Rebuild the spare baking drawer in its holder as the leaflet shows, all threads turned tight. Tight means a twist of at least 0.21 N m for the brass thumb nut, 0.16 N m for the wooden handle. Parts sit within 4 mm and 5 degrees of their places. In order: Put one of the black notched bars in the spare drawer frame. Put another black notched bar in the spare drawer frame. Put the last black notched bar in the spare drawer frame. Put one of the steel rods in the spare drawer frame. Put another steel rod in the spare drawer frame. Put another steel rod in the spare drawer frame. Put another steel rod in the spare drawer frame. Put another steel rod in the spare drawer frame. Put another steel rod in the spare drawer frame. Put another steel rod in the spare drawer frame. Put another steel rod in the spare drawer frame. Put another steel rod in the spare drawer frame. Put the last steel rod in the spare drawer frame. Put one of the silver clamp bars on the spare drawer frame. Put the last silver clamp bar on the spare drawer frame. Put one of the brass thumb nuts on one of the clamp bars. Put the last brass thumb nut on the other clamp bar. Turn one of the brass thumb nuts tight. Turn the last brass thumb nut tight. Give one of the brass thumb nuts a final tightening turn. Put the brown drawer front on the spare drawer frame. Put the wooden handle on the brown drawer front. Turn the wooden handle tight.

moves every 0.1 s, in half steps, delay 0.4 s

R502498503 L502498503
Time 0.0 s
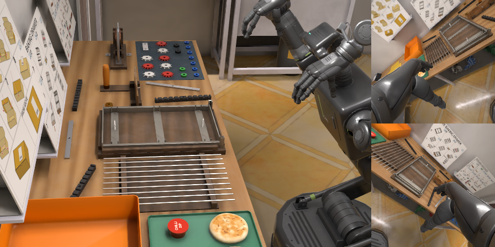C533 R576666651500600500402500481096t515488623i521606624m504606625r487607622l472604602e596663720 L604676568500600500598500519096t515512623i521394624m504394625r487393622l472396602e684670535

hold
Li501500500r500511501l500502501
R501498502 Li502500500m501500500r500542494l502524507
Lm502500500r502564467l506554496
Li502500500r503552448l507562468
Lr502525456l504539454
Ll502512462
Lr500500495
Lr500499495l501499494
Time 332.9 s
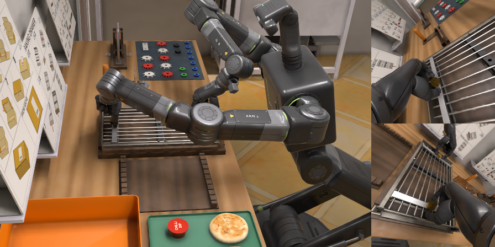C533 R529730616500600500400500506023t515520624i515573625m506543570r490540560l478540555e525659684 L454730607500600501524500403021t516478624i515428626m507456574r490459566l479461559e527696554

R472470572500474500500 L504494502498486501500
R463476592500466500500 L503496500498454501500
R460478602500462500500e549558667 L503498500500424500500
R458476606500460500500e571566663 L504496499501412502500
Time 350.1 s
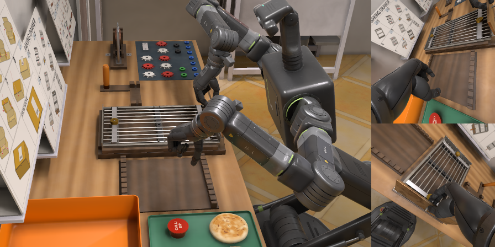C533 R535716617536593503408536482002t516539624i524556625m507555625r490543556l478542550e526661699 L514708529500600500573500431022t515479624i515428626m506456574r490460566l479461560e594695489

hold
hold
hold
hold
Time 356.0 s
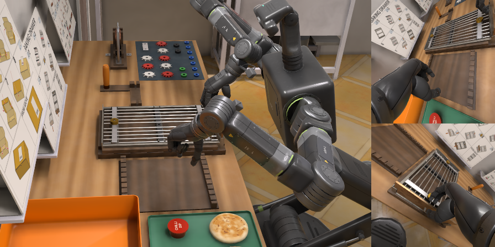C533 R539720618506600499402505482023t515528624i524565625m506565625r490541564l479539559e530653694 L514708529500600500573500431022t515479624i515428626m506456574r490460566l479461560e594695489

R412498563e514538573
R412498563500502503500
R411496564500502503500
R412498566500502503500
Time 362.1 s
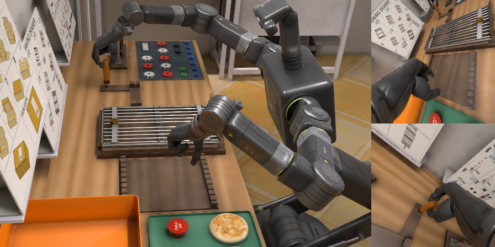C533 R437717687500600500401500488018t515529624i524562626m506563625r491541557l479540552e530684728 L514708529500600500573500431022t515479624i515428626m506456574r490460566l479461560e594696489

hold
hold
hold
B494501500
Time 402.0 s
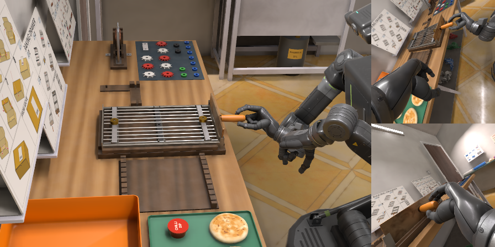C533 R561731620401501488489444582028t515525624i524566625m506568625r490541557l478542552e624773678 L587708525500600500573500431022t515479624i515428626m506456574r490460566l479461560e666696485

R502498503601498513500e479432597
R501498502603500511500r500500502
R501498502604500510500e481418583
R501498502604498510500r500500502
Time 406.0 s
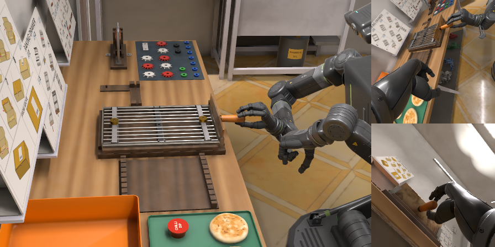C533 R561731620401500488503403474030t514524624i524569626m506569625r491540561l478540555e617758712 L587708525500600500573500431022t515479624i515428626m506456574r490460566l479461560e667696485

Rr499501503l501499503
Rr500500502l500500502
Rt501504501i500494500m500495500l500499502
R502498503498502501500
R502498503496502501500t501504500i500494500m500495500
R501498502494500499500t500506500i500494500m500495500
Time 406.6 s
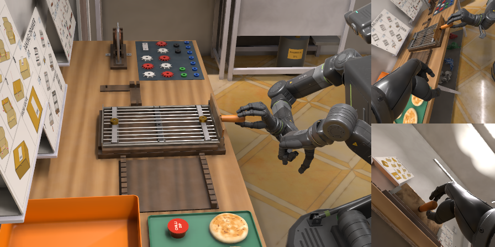C533 R561731620401500487503403474030t514524624i524570626m507569625r490540565l478540558e617757712 L587708525500600500573500431022t515479624i515428626m506456574r490460566l479461560e667696485

R501498502486500498500t500501500i500499500m500495500
R501498502473500498500m500494500
R501498502462500497500t501509497i499494498m500497498l501500499e503522465
R501498502459500496500t503523493i498488497m499493496r500501498l501500498
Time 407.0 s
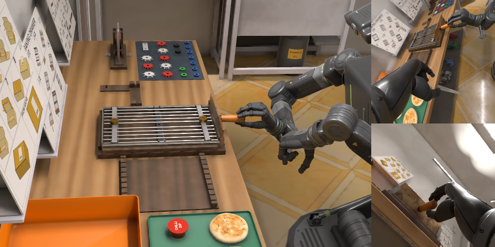C533 R561731621401500488503403476022t515527625i524564626m507564625r490540566l478539560e617758712 L587708525500600500573500431022t515479624i515428626m506456574r490460566l479461560e667696485

R503498500456500496500t504532487i498483494m499488493r500500497l501500497
R503498500456500496500t506535485i497482493m499486493
R503498500458500495500t507533486r500500497l501500497
R504498502458500495500t509532487i496482493m499485493r500500497e505518458
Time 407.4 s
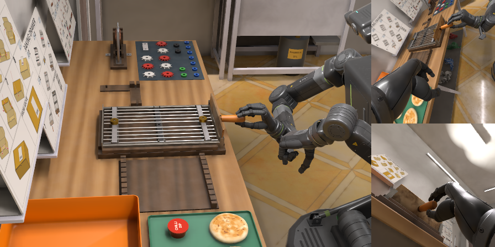C533 R561731621401500488501400493020t514527625i524563626m507561626r490540566l478539560e618761707 L587708525500600500573500431022t515479624i515428626m506456574r490460566l479461560e667696485

R502498503458500495500t511532486l500500498
R501498502458500495500t513532486r499500497l500500498
R504498502458500495500
R504498502456500496500t515531487i496482493r500501497l500501498
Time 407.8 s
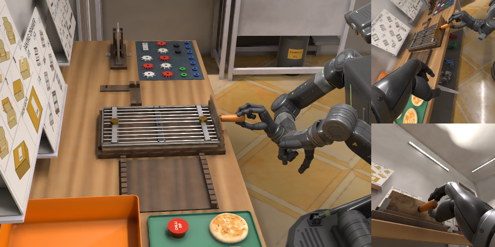C533 R561731620401499488498403523015t510531624i525562626m506561625r491540563l479539557e620766699 L587708525500600500573500431022t515479624i515428626m506456574r490460566l479461560e667696485

R502498503462500497500
R504498502474500495500
R504498499482500496500t516530487i494480492r499501499l500501499
R503496498486500498500
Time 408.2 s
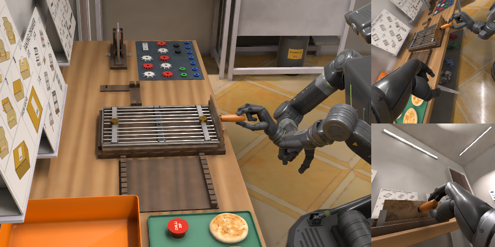C533 R561731620401499488494414550014t508532623i525561625m506560625r490540559l479539554e622770690 L587708525500600500573500431022t515479624i515428626m506456574r490460566l479461560e667696485

R504496499486500498500t517531486i495479491m500489494r499501499l500501499e496500485
R503496498486498498500t515530486i497477490m500494496r500501499l500501499
R505492496479498499500i497475489m500503501
R505490496469498499500i495474489m500505504r500502499
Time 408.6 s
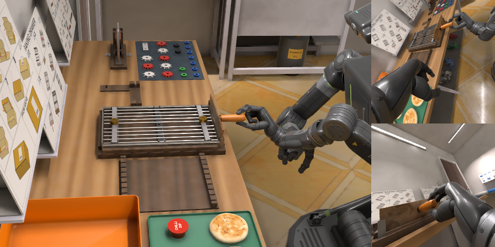C533 R561732621401500488492426567012t509533623i526562626m505558624r490541557l479540552e624772684 L586708525500600500573500431022t515479624i515428626m506456574r490460566l479461560e667696485

R505490496462498497500
R505490496458498498500m500501501
R505490496458498498500t514526488m500494496
R506490498458500498500
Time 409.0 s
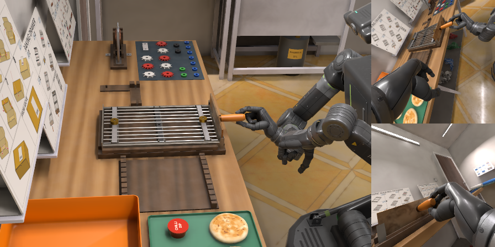C533 R561732621401500489491435575007t513535623i525564626m505549619r490542556l478542551e624773681 L586708525500600500573500431022t515479624i515428626m506456574r490460566l479461560e667696485

R506490498458500498500t518526488i491475489e506500459
R506490498458498498500t519526487i491475488m500499499e500496467
R504488499458498498500t509529487i493479492m500495498e486488475
R506484498458498498500e471480482
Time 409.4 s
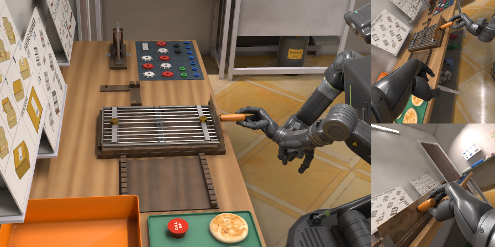C533 R560732621401500488489459591005t510537622i529562626m505551621r490543556l478542551e627775673 L586708525500600500573500431022t515479624i515428626m506456574r490460566l479461560e667696485

R506484498458498498500t505523489e462476487
R505484496458498498500i500484494m499492497e463476488
R505484496458498498500t505520490m499491496e469478486
R505484496458498498500m499490496e485486481
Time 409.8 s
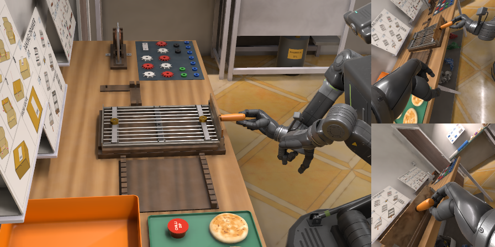C533 R560733621401500489489489599000t514542621i519556624m506550620r490543556l478542551e628774667 L586708525500600500573500431022t515479624i515428626m506456574r490460566l479461560e667696485

R504484499466498499500t505521490
R504484499i496485494m498489496
Ri496485494m498489495
Rt504521489i496485494m498488495
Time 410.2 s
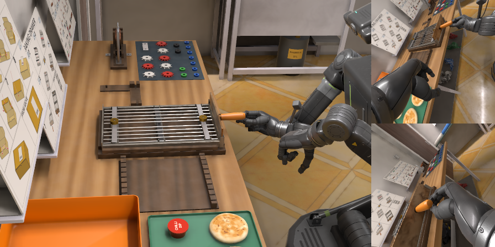C533 R561733621401501489489519598000t514546620i524555625m506552622r490543556l478542551e621770665 L586708525500600500573500431022t515479624i515428626m506456574r490460566l479461560e667696485

R503486500500498503500t504521489i495484493m499488494
R501496502500500500500
hold
Ri498484493
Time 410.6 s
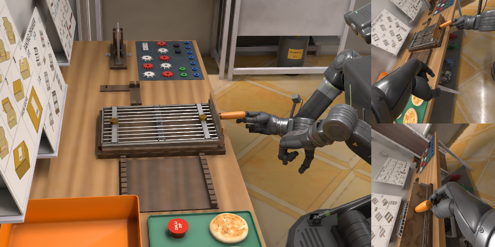C533 R561733621401501489490534594000t515547620i525553625m506551623r490543556l478542551e622770662 L587708525500600500573500431022t515479624i515428626m506456574r490460566l479461560e667696485

Ri499483493
hold
Rt506513493i503485493m502491495r500499501l500500501
Rt503495501i501501498m502503499r500499502l501499504
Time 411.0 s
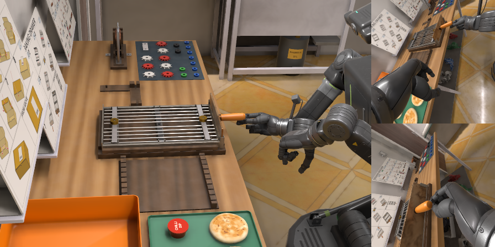C533 R561734621401502489491534594000t513550619i520553625m503550623r490543556l478542551e622770662 L587708525500600500573500431022t515479624i515428626m506456574r490460566l479461560e667696485

Rt501477504i501512501m502516502r500497506l501498507
Rt501473505i501516501r500498506l500498504
Rt502468505i501514501m501516503r500499504
Rt507475503m501508501r500500502l500500502
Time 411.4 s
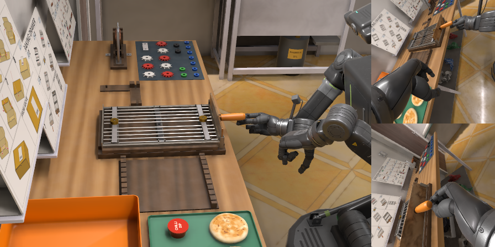C533 R561734621401501489490534594000t514550619i522553625m503550623r490543556l478542551e622770663 L586708525500600500573500431022t515479624i515428626m506456574r490460566l479461560e667696485

Rt506486501r500500502
Rt501501501m501501500r500500502
Rt499508500r500500502l501500501
Ri500499500r500500502
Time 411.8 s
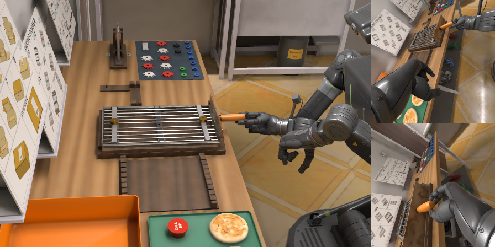C533 R561732621401500489489534594025t511526624i524567626m505566625r490540562l478540557e622770662 L587708525500600500573500431022t515479624i515428626m506456574r490460566l479461560e667696485

hold
Rt500502500l500499501
hold
hold
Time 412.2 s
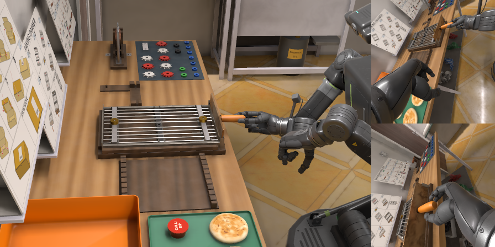C533 R561733621401501489490534594036t516519625i524570626m506570625r490540564l478540559e622770662 L586708525500600500573500431022t515479624i515428626m506456574r490460566l479461560e666696485

hold
Rt500501500
R502496503
R503486500500498503500t499502500
R503478498505496506500
R503482498535498509500t500501500
R501492502567500511500e503508530
R501498504584502511500t500499500e531526534
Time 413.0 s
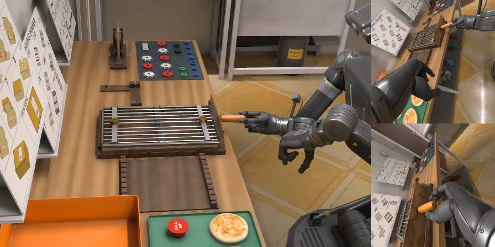C533 R561733621401501489490534594031t515523624i524569626m506570625r490540566l478539560e622770662 L587708525500600500573500431022t515479624i515428626m506456574r490460566l479461560e666696485

R502500503589502510500e535526541
R503498500590502511500
R503498500590500511500
R501498502590500511500
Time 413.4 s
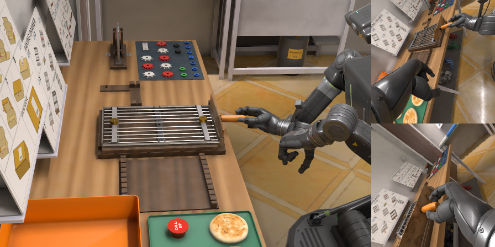C533 R561730620401498487487502599029t515525624i524569626m506570625r490540566l478539560e621770666 L586708525500600500573500431022t515479624i515428626m506456574r490460566l479461560e666696485

R500498503583500512500
R502498503552502508500e482482552
Rt500501500
hold
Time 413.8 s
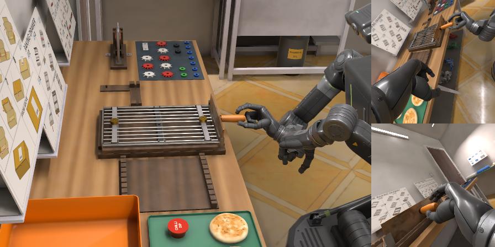C533 R561730620401499487490440580030t515524624i524569626m506570625r490540566l478539560e623772677 L587708525500600500573500431022t515479624i515428626m506456574r490460566l479461560e667696485

Rt500502500
hold
R500498503
R500498503500500500500
